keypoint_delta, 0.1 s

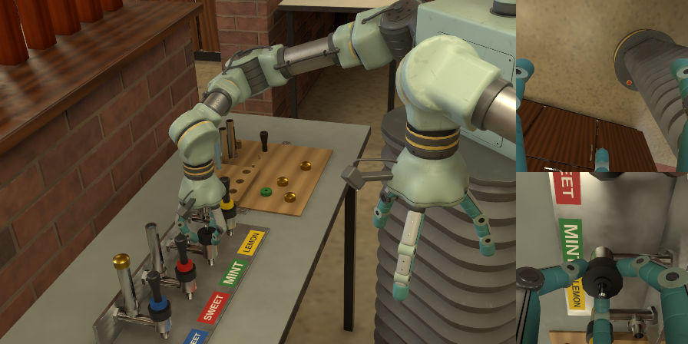R -155 757 1036, 0 100 0, -67 0 74, 34, tips 0 -24 146, 22 13 145, -22 12 146. L 178 496 621, 0 100 0, -50 0 87, 142, tips 0 82 147, 71 -41 147, -71 -41 147. Base. Camera 849, -3 51 86, 100 6 0

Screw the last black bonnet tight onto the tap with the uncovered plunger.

R499501498495501517504501484t500524488i471482481m531482480 L501500500499499500499499500 B500500500
